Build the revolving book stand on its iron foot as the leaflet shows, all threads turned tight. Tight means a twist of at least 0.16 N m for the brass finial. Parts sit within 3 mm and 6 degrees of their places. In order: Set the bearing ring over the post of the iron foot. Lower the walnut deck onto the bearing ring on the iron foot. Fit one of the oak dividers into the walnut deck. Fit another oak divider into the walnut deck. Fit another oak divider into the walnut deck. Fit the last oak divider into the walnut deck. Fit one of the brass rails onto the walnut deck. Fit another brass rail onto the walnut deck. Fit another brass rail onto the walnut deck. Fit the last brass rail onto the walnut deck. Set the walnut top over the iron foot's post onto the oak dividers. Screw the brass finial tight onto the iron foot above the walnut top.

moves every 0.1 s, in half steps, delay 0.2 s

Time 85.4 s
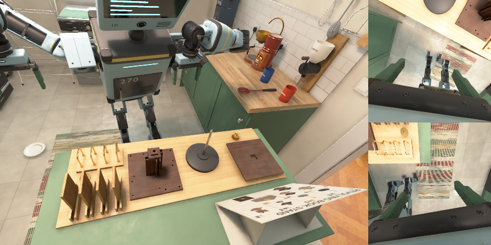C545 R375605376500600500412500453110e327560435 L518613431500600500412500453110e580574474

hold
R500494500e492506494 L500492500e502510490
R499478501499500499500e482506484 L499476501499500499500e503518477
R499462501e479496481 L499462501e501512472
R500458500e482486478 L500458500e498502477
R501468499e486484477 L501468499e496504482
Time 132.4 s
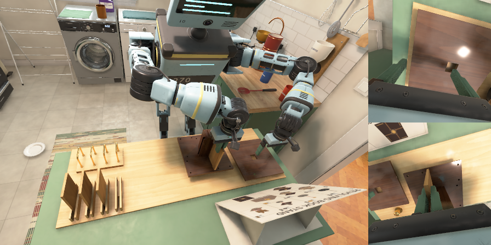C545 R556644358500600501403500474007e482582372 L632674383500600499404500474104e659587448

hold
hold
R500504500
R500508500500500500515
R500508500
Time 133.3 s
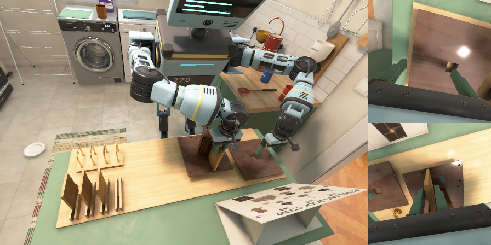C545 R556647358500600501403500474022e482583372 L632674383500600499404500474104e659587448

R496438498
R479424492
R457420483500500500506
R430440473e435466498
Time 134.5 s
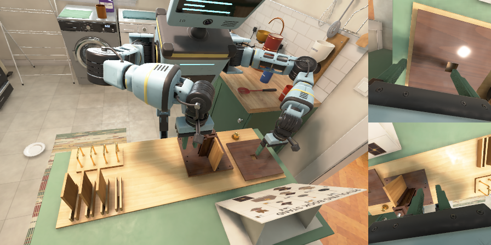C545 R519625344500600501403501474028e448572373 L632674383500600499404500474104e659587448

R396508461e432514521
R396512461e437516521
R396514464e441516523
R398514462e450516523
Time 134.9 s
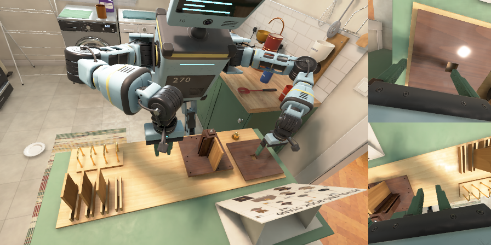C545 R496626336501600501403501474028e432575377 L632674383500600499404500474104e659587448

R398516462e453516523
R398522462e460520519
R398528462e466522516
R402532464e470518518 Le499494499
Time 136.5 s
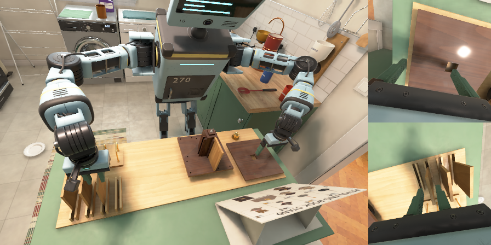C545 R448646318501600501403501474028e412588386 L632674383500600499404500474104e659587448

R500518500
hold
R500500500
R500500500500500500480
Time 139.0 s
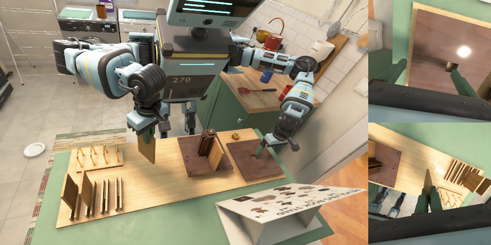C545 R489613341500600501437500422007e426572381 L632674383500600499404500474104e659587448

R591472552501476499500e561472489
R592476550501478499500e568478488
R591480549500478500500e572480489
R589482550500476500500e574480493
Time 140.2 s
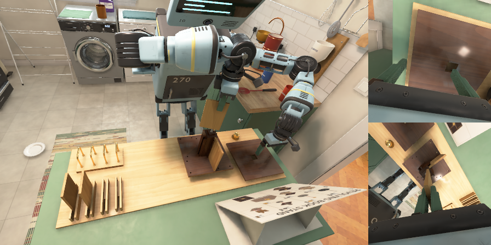C545 R549600374499600500488500401007e474559378 L632673383500600499404500474104e659586448

R553524530500464497500e552516508
R531536518501470499500e528520501
R514542509500478500500
R506538503500488500500
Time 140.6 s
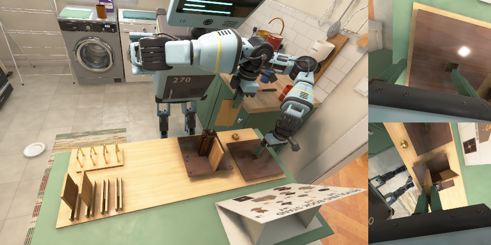C545 R565604383499600500516500401007e490561381 L632674383500600499404500474104e659587448

R501530501
R500516500
hold
hold
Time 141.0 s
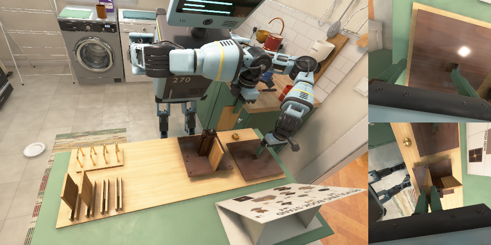C545 R567612384499600501526501403007e492566380 L632674383500600499404500474104e659587448

hold
R499504499
R499508499
R499512499
R500512500
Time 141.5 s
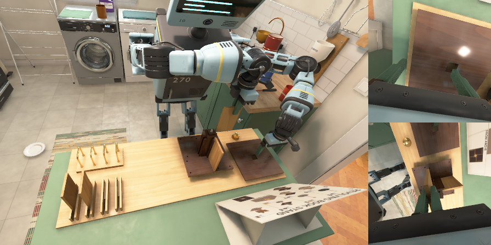C545 R567613384499600501526501403007e491566380 L632674383500600499404500474104e659587448

R500508500
hold
R500500500
hold
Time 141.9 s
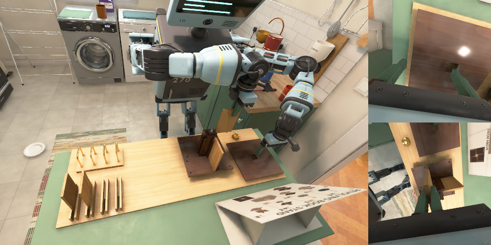C545 R567615384499600501526501403007e491567379 L632674383500600499404500474104e659587448

R500504500
R500532500
R500562500
R500578500e500534489
R500578500e496532490
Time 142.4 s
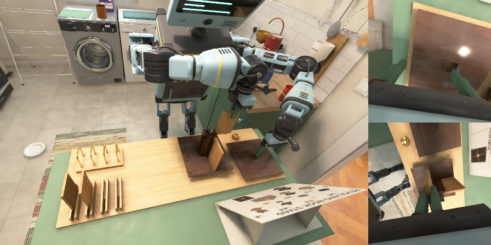C545 R567620384499600500526501403007e491569378 L632674383500600499404500474104e659587448

R499572501e499536490
R499564501500498500500e502530493
R497554500
R499538499
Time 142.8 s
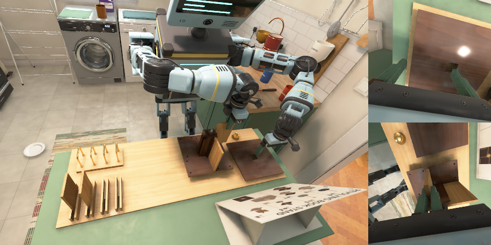C545 R567637384499600500526501403007e491577376 L632674383500600499404500474104e659587448

R499524499
R500518500
R500510500
hold
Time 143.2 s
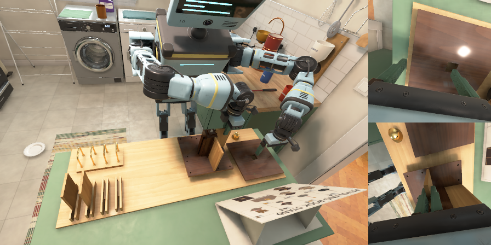C545 R567644383499600501526501404007e491581375 L632674383500600499404500474104e659587448

hold
R500502500
R500508500500500500515
hold
hold
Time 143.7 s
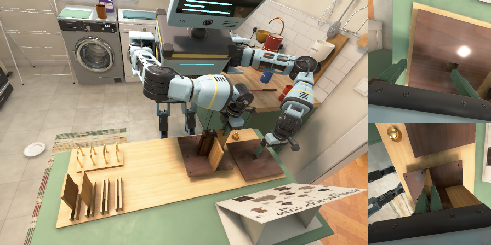C545 R567646383499600501526501404007e491582375 L632674383500600499404500474104e659587448

hold
R500496500
R500470500
R499444499500502500500
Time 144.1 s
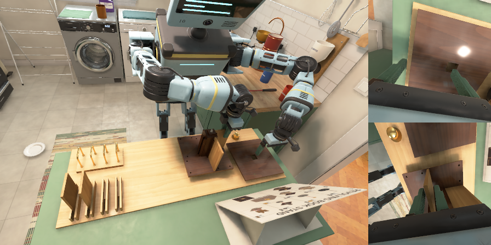C545 R567646383499600501526501404022e492583375 L632674383500600499404500474104e659587448

R493438496500512500500
R483446491500522500500e480462502
R464460482500530500500
R443470469500536500506
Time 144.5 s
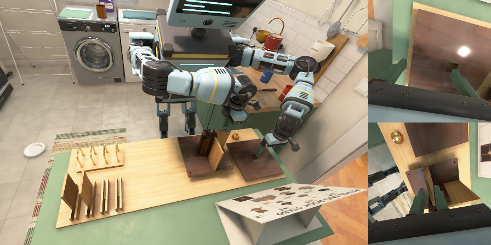C545 R566635383499600501520501402022e490578375 L632674383500600499404500474104e659587448

R422478459500538500500
R409480451500536500500
R404486448500532500500e405492491
R404488448501528501500e405490496
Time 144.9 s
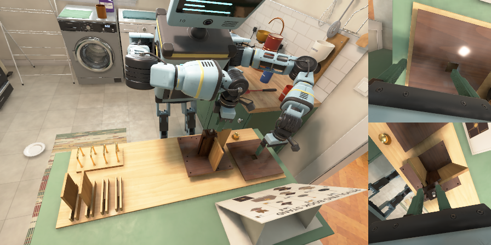C545 R552629376500600500494500400028e478573373 L632674383500600499404500474104e659587448

R404490448501526501500e407496503
R404492448500526500500e411498508
R401496448500526500500
R402496450500524500500
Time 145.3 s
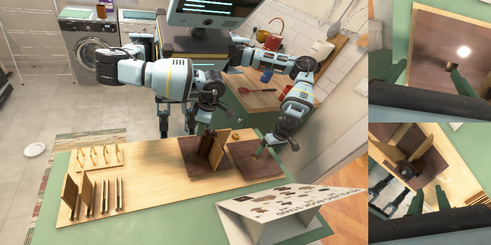C545 R530627365500600501473501404028e457571372 L632674383500600499404500474104e659587448

R404498448500522503500
R402500447500522503500e429510521
R401500448500522500500e432508524
R401500448500522500500e436510525
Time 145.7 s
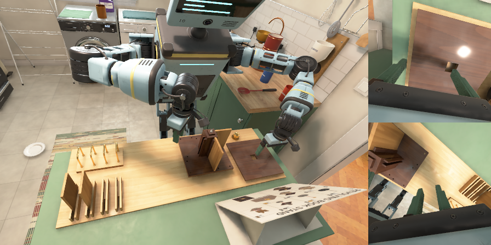C545 R509626354500600501456501410028e438573375 L632674383500600499404500474104e659587448

R402502447499524501500e443514524
R402508447500524503500e447516526
R402506447500524500500e454512524
R404506448500524500500e458514523
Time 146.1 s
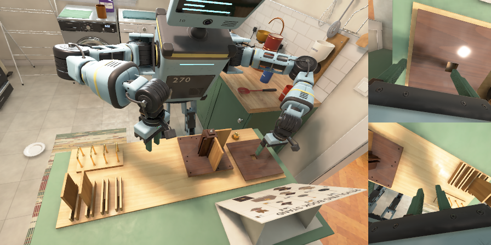C545 R487626342500600501441501420028e424576381 L632674383500600499404500474104e659587448

R402508450499524501500e468510519
R402514450499524501500
R404516448499528501500
R404520448501530501500
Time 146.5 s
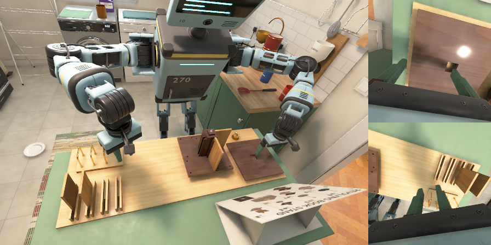C545 R466628331500600501427501432028e415579386 L632674383500600499404500474104e659587448

R406522451500532500500
R412530454499536501500e494508503
R429536463499538501500
R450540473499536501500
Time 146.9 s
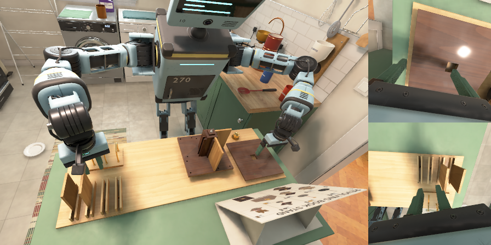C545 R445633320501600501413502451028e411583388 L632674383500600499404500474104e659587448

R472544485499526501500
R490540493499516501500
R499524499500508500500
R500508500
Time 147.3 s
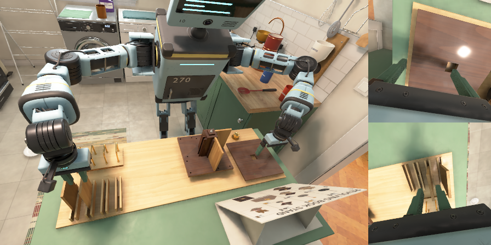C545 R436642315500600501404501472028e411585387 L632674383500600499404500474104e659587448

hold
hold
R500532500500500500492
R500560500
R500560500
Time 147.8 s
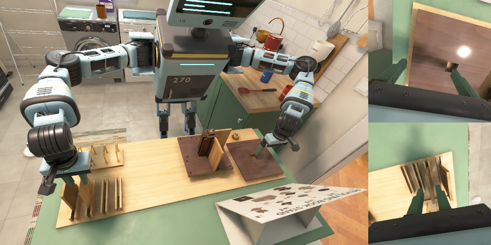C545 R436644315501600501403501474028e411587387 L632674383500600499404500474104e659587448

R501538499
R501518501
R501506501
hold
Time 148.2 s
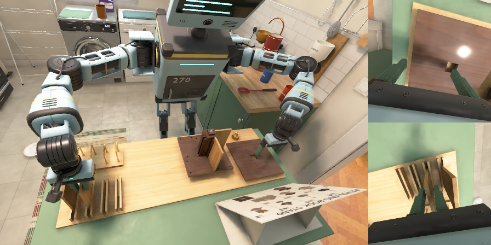C545 R436655315500600501403501474020e411591387 L632674383500600499404500474104e659587448

R500500500500500500480
hold
hold
hold
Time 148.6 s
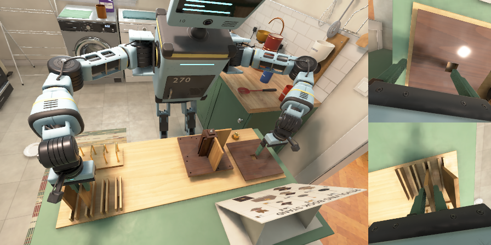C545 R436656315500600501403501474012e411592387 L632674383500600499404500474104e659587448

R500496500
R500474500
R500450500500502500500e498476504
R504430502500510500500
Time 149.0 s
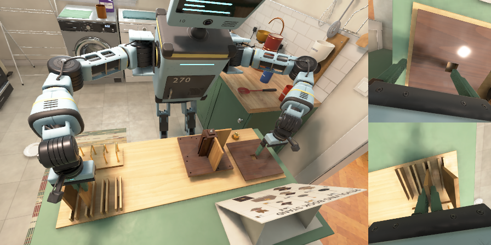C545 R436656315500600501403501474007e411591387 L632674383500600499404500474104e659587448

R510420504500520500500
R522422512500530500500
R536430521500534500500
R554434531500536500500
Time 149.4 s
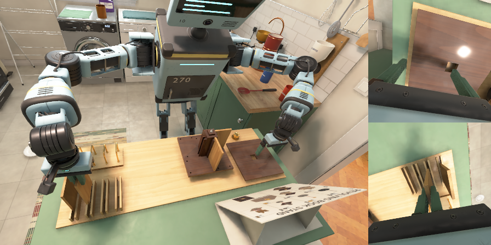C545 R437642316501600501402501482007e411586387 L632674383500600499404500474104e659587448

R567438538500536500500e503468503
R575444541500536500500e510468502
R581448544500534500500e513470499
R584456547501532499500e517474495
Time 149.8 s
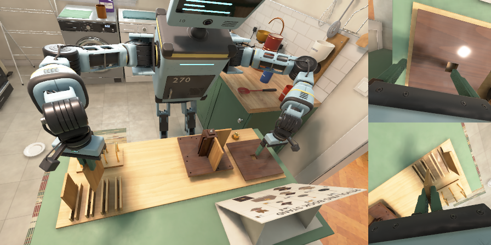C545 R448627322500600500400500508007e411580389 L632674383500600499404500474104e658586448

R587454547500530497500
R586462550501530499500
R588466552500530500500
R589468550500528500500e539470485
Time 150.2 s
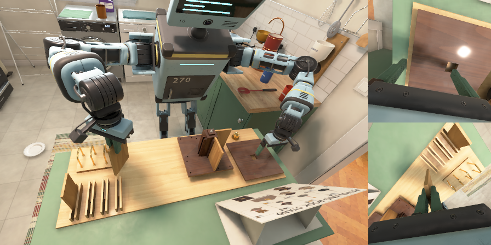C545 R466616332500600500405500532007e414574388 L632674383500600499404500474104e659587448

R589472550501528499500e541464488
R591474552501530499500
R591476552500530500500
R591480552500530500500
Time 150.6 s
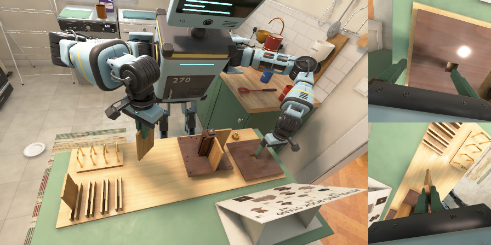C545 R485610343500600500415500552007e422567385 L632674383500600500404500474104e659587448

R591482552500532497500e560466490
R591486552500534497500e561464494
R589490550500536500500
R582494546500536500500
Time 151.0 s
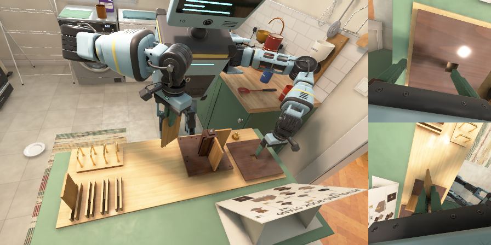C545 R505605354500600500429500570007e434560382 L632674383500600500404500474104e659587448

R571500540501536499500
R556508532501538499500
R543514525500536500500
R526524516500530500500e521492502
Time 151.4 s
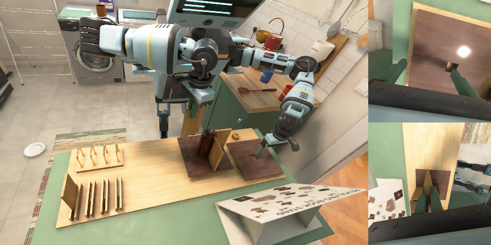C545 R523604364499600500451500587007e449555381 L632674383500600499404500474104e659587448

R513532507501522499500e508498500
R503532503500512497500e500504497
R500528500e499512493
R500516500500500500500e499508496
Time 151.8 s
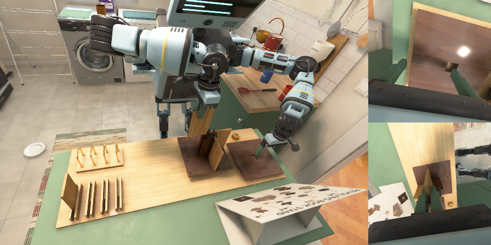C545 R529609368499600501472499596007e454553381 L632674383500600499404500474104e659587448

R500506500
hold
hold
R500504500
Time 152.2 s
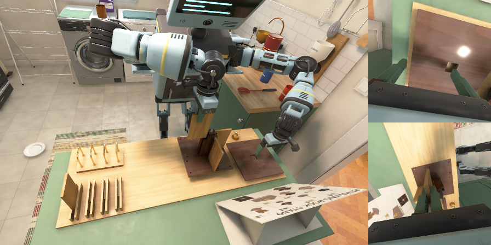C545 R530613368500600501474499596007e454555380 L632674383500600499404500474104e659587448

R501508499
R500512500
R500512500
hold
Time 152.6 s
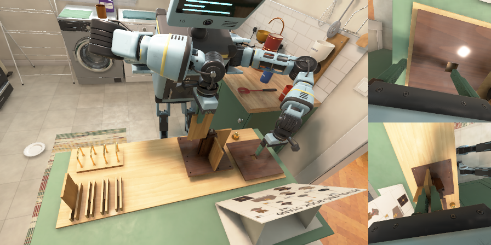C545 R530614368500600501474499596007e454555380 L632674383500600499404500474104e659587448

hold
hold
R500532500
R500566500
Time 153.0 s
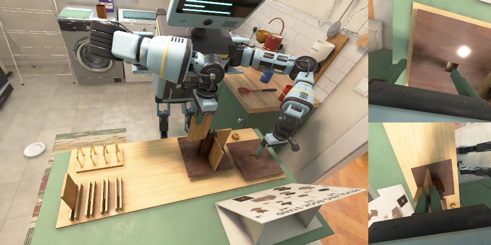C545 R530615368500600501474499596007e454556379 L632674383500600499404500474104e659587448

R500580500
R500576500
R501572501e510526488
R501566501
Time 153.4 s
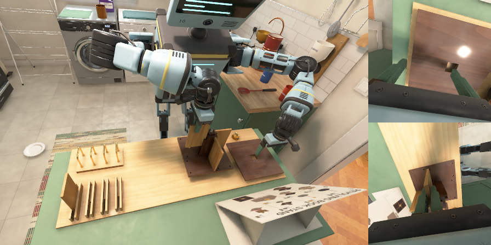C545 R530629368500600501474499596007e455561377 L632674383500600499404500474104e659587448

R503552500
R503540500
R501526501
R500516500
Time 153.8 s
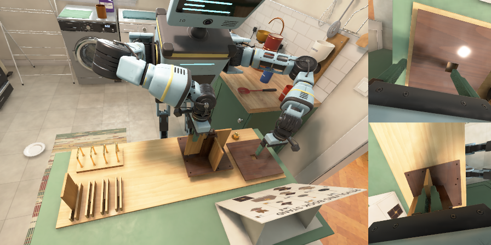C545 R530642368500600501474499597007e457567374 L632674383500600499404500474104e659587448

R500508500
hold
hold
hold
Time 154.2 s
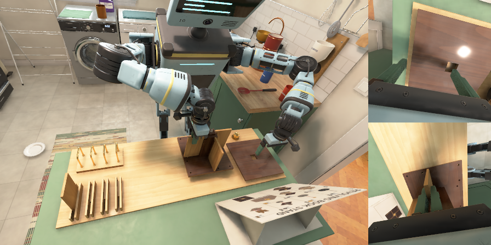C545 R530645368500600500474499597007e457569373 L632674383500600499404500474104e658587448

R500504500
R500508500500500500515
hold
R500502500
hold
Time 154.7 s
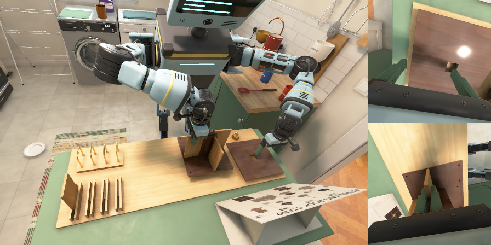C545 R530646368500600501474499597016e457569373 L632674383500600499404500474104e659587448

R500496500
R500476500
R499452499
R497440497500492500500e491472511
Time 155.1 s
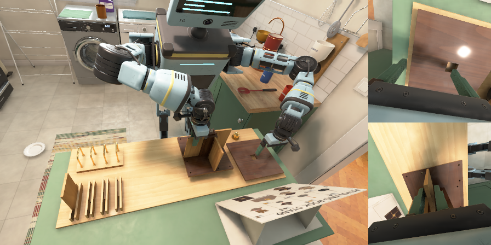C545 R530646368500600501474499597022e457569373 L632674383500600499404500474104e659587448

R492442494500482500500e487472512
R478456488500472500500
R460470478500466500506
R441482467500464500500
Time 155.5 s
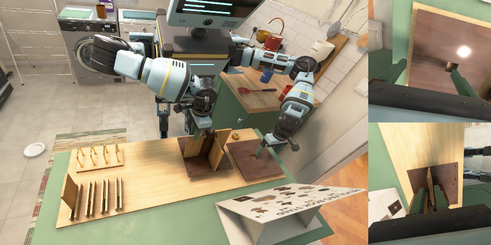C545 R529633367500600500465500594022e455564375 L632674383500600500404500474104e659587448

R427486461500464500500
R416488456499464501500
R409492451499466501500e427510519
R406496451500468500500
